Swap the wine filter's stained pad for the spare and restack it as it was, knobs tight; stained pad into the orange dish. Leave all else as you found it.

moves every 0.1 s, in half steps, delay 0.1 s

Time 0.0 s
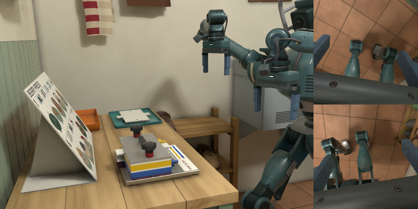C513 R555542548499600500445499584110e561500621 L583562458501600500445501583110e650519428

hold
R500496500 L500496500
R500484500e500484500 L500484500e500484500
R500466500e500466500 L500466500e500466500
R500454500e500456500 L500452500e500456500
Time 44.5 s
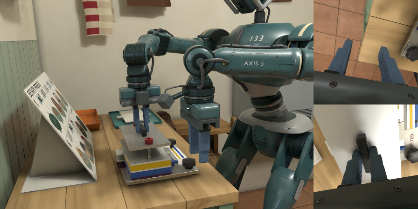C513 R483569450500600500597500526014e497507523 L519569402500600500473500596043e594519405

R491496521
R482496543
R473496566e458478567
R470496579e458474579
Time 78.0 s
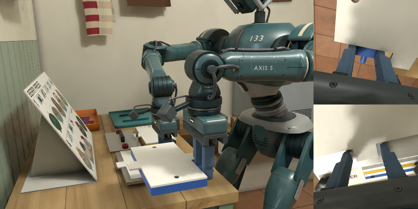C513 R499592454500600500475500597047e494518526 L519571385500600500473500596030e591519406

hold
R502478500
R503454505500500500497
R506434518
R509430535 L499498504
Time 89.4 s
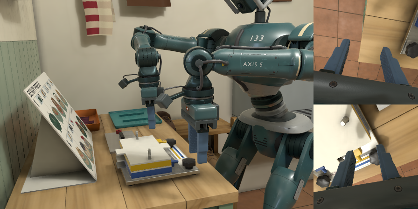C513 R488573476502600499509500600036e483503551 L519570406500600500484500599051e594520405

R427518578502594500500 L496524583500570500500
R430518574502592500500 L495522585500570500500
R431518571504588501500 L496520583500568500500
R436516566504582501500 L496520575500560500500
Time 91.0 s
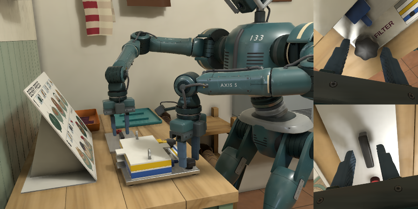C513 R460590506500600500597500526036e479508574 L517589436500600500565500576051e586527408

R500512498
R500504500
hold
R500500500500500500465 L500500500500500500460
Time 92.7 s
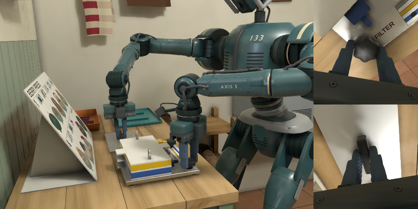C513 R460593506500600500597500526014e479510573 L517589436500600500565500576036e586528408

R500438498 L515432489
R502414498 L527426481
R504402491 L530438478
R509404477 L527460481
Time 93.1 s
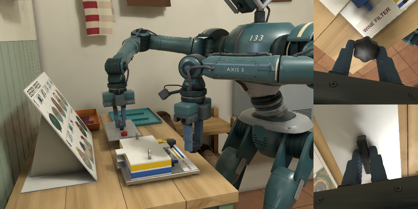C513 R461579505500600500597500526014e480505575 L520574433500600500565500576036e590523406

R520432449e507466459 L515482489
R532462421e508478430
R540484404e509490412 L500500498
R541494401e513502407 L500500500
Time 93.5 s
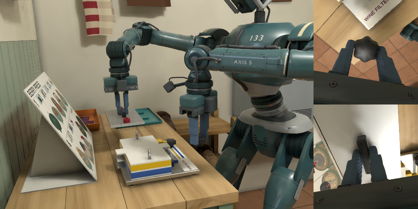C513 R465567493500600500597500525014e481499567 L523571431500600500565500576036e593520405

R541498401e519504408
R540498402e525506407
R541496401e531512407
R540496402e539512406
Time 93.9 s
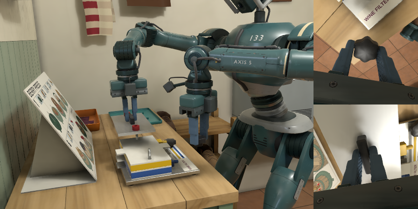C513 R474567471500600500597500525014e485500547 L523571431500600500565500576036e593520405

R537498408
R532500419
R522506446
R513512470
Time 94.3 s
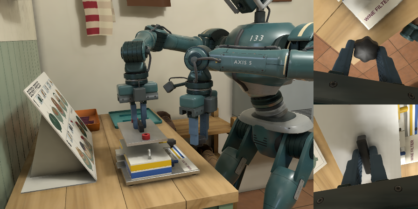C513 R482567452500600500597500525014e495503528 L523571431500600500565500576036e593520405

R502510490
R500502498
hold
hold
hold
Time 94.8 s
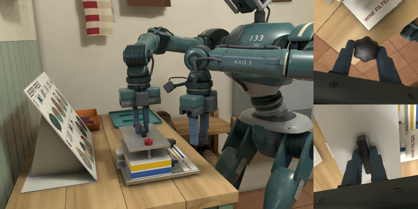C513 R483569450500600500597500526014e497506524 L523571431500600500565500576036e593520405

R500500500
R500502500
R500508500
R500510500
hold
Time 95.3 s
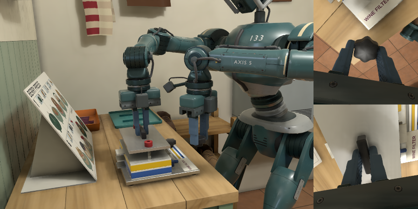C513 R483571450500600500597500526014e497506523 L523571431500600500565500576036e593520405

hold
hold
R500508500
R500520500
R502522502
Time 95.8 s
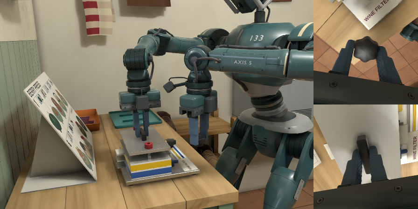C513 R483573450500600500597500526014e497507523 L523571431500600500565500576036e593520405

R500512502
R500504500
hold
hold
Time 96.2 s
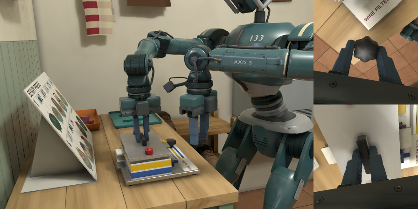C513 R483576450499600501597501526014e497509523 L523571431500600500565500576036e593520405

hold
R500498500
hold
R500498498
hold
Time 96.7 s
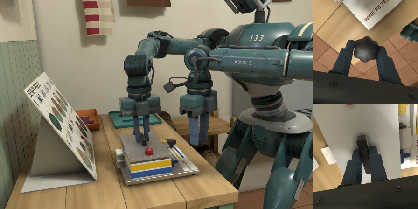C513 R483576450499600501597500526014e497509523 L523571431500600500565500576036e593520405

R502498498
hold
R502498500498502498500
hold
hold
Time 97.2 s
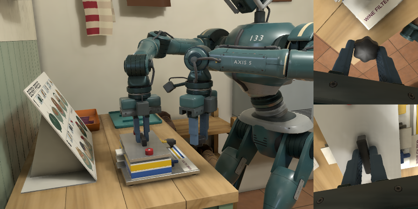C513 R483576450499600501597500526014e497509523 L523571431500600500565500576036e593520405

R502500502
R500500502
hold
R498500500
R500500498
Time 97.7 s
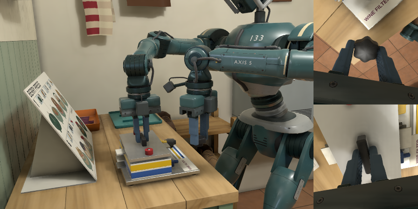C513 R483576450500600501597500525014e497509523 L523571431500600500565500576036e593520405

hold
R500502500
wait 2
R500500498498500500500
R498498498498498500500
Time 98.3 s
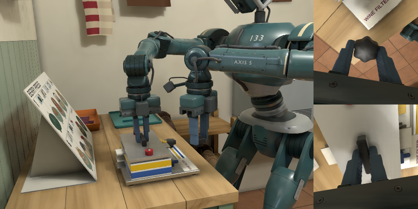C513 R483576450500600501597500525014e498509523 L523571431500600500565500576036e593520405

R500496498
R500496498
R502494498
R504496501
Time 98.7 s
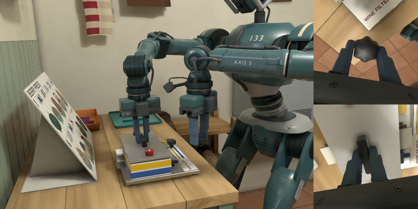C513 R483576450500600500597500526014e497510523 L523571431500600500565500576036e593520405

hold
R501496504
R499496504
hold
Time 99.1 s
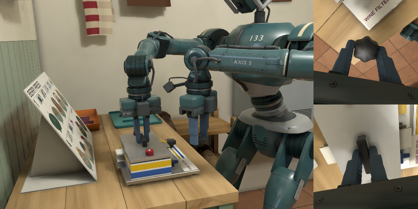C513 R483576450500600500596500527014e497509523 L523571431500600500565500576036e593520405

R498496502
hold
R498496500
R498498498
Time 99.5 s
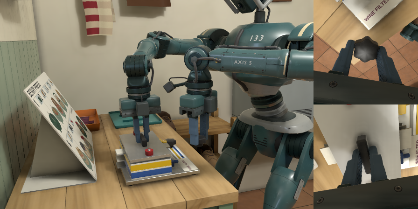C513 R483576450500600500596500527014e497509523 L523571431500600500565500576036e593520405

hold
R502498500
hold
hold
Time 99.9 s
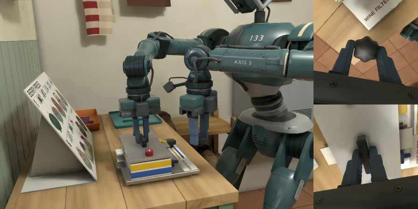C513 R483577450500600500596500526014e497510523 L523571431500600500565500576036e593520405

hold
R500502500
R500510500500500500522
hold
hold
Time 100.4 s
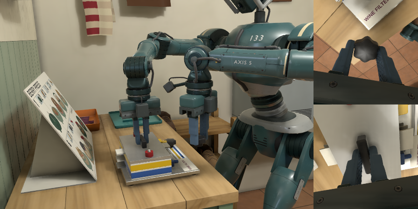C513 R483577450500600500597500526014e497510523 L523571431500600500565500576036e593520405

hold
R502502500
hold
hold
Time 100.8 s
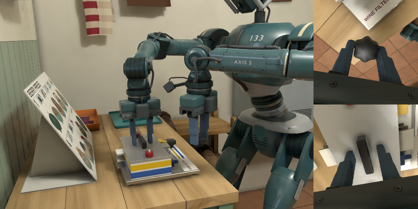C513 R483578450500600500596500526036e497510523 L523571431500600500565500576036e593520405

hold
R502478502
R503458505500494500514 L500500500500498500500
R509460514498462500500 L492498500500480500500
R517476524498424500500 L482498498500456500500
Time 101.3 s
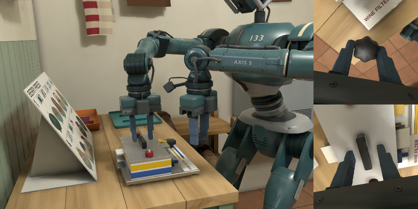C513 R483574451500600500596500528041e497508524 L523571431500600500564500577036e593520405

R524490532498402502500 L472496498500428500500e480492508
R527496533498392502500 L466496498502406500500e471490512
R529498535500390500500e480492533 L461494499502396500500
R527500537500390500500e482490535 L459496499500392500500
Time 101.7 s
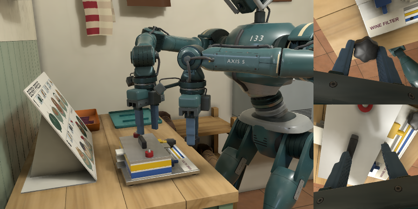C513 R488571457500600499559501581050e492505531 L518570431500600500521500598036e589519407

R527500537500390500500 L458496497500390500500
R527502537500390500500 L458496497500390498500
R527502535498390500500 L457496499500390498500
R527508535498396500500 L459496499500390500500
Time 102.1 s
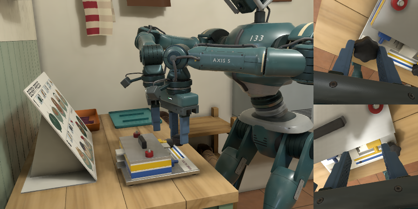C513 R494571464500600500480500598050e488504539 L509569430500600500443500582036e581519411

R533520544500422500500 L459496499500388500500e469494522
R538534551502456500500 L460496497500390500500e468492524
R531536544500482500500 L459496499500390500500e466494525
R524530532 L459496499500390500500e467498527
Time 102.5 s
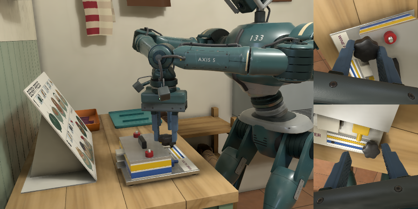C513 R501575474500600500430500572050e484506546 L500568429501600500401501514036e573518416

R513516517 L460496497500396500500e469494530
L464498498500404500500
L476506499500432500500
L485514501500462502500
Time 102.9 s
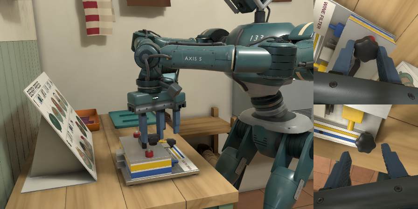C513 R504579478500600499429501570050e483507549 L491567429500600500419501441036e566517422

L494512501500484502500
L498502500
hold
L500498500500500500500
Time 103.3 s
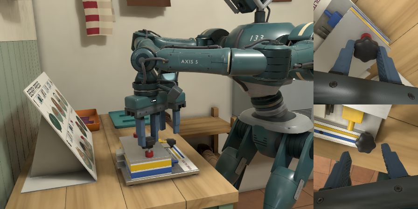C513 R504579478500600500429501570050e483507549 L490569429500600500431500428036e564519424

L500500500
R500504500
R500522500 L500506500
R502542502 L502512500
R502548502 L502514500500500498500
